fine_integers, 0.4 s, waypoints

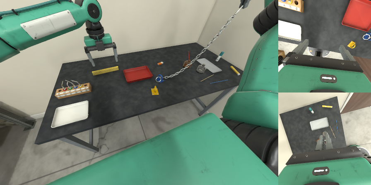R 558 -812 464, -6 -41 -91, -99 13 0, 9. L 605 -24 275, 0 0 -100, 0 -100 0, 110. Camera 127 -31 552, 59 -23 -77, -37 -93 0
55839,-81217,46385,18396,-21057,3908,873,60535,-2436,27526,-31393,-9,34,11000

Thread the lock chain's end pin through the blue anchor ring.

55670,-81069,46568,18395,-21061,3912,0,60514,-2437,27532,-31405,-9,17,11000
